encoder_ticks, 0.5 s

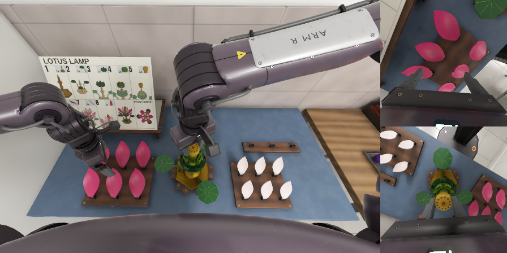R joints 118 16 -103 120 -73 21 163, 345 -7 208, 0 0 -100, -51 86 0, 39. L joints 124 74 -133 131 -76 0 83, 344 299 119, 0 0 -100, -87 -49 0, 104. Torso joints 719. Base. Head 0 54. Camera 128 2 628, 58 0 -81, 0 -100 0
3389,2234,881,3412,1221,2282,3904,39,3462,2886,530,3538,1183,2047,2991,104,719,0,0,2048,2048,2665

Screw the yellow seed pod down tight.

3387,2234,881,3410,1219,2282,3916,52,3462,2885,530,3538,1183,2047,2991,104,719,0,0,2048,2049,2665
